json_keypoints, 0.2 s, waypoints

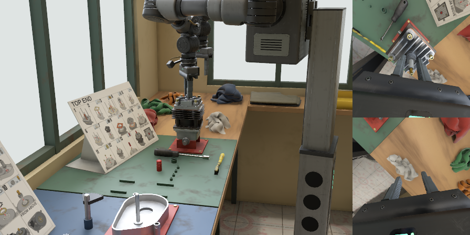R 489 -311 1083, 0 0 -100, 98 -20 0, 52. L 426 -14 1043, 0 0 -100, 66 -75 0, 30. Base. Camera -250 1547 1435, 41 -87 -28, -91 -42 -1
{"right": {"points": [488.7, -311.1, 1202.7, 453.4, -304.0, 1082.6, 524.4, -318.4, 1082.7]}, "left": {"points": [425.4, -13.7, 1163.2, 442.1, -32.8, 1043.3, 409.3, 4.8, 1043.1]}, "base": [0.0, 0.0, 0.000]}

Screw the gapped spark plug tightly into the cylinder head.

{"right": {"points": [488.8, -311.0, 1202.5, 453.4, -303.8, 1082.5, 524.4, -318.3, 1082.5]}, "left": {"points": [425.4, -14.0, 1163.5, 449.5, -21.8, 1043.6, 402.0, -6.4, 1043.4]}}
